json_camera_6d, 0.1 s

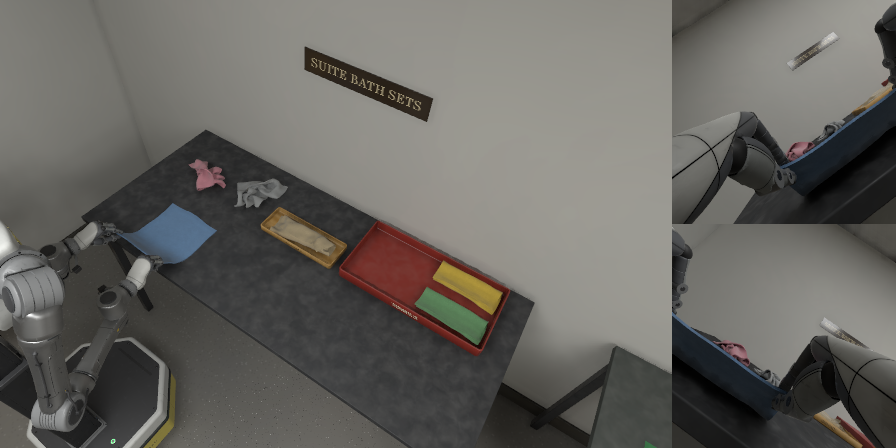R -647 138 1606, 29 -8 95, 34 -93 -18, 0, tips 17 40 135, 18 56 136, 7 48 68, -11 46 60. L -829 38 1676, 46 2 89, -49 84 23, 0, tips 17 -41 135, 17 -59 136, 7 -47 70, -11 -45 61. Base. Camera 1433, 6 -64 -77
{"right": {"position": [-0.647, 0.138, 1.606], "rotation": [-0.897, -0.371, 0.240, 0.336, -0.926, -0.175], "gripper": 0.000, "thumb": [0.017, 0.040, 0.135], "index": [0.018, 0.056, 0.136], "middle": [0.007, 0.048, 0.068], "ring": [-0.011, 0.046, 0.060]}, "left": {"position": [-0.829, 0.038, 1.676], "rotation": [0.743, 0.541, -0.394, -0.490, 0.840, 0.231], "gripper": 0.000, "thumb": [0.017, -0.041, 0.135], "index": [0.017, -0.059, 0.136], "middle": [0.007, -0.047, 0.070], "ring": [-0.011, -0.045, 0.061]}, "base": [0.000, 0.000, 0.000]}

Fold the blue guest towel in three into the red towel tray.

{"right": {"position": [-0.630, 0.101, 1.596], "rotation": [-0.897, -0.372, 0.238, 0.348, -0.928, -0.137], "gripper": 0.000, "thumb": [0.019, 0.064, 0.125], "index": [0.023, 0.032, 0.125], "middle": [0.007, 0.048, 0.068], "ring": [-0.011, 0.045, 0.061]}, "left": {"position": [-0.813, 0.000, 1.668], "rotation": [0.748, 0.533, -0.395, -0.500, 0.844, 0.191], "gripper": 0.000, "thumb": [0.020, -0.066, 0.125], "index": [0.022, -0.034, 0.126], "middle": [0.007, -0.048, 0.068], "ring": [-0.011, -0.046, 0.060]}, "base": [0.000, 0.000, 0.000]}
